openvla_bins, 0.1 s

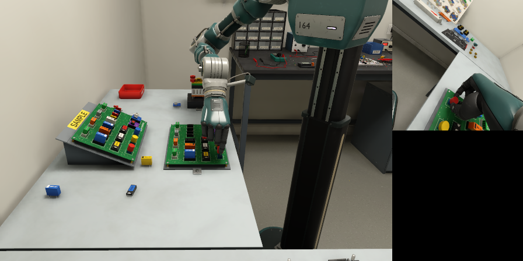R 68 46 833, -1 90 43, 1 43 -90, 5, tips 16 32 124, 16 60 126, 6 45 63, -10 42 56, -22 41 51. Base. Camera 456, 1 -90 -44

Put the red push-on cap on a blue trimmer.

128 129 128 128 128 128 0 128 128 128 128 128 128 128 128 128 128 128 128 128 128 128 128 128 128
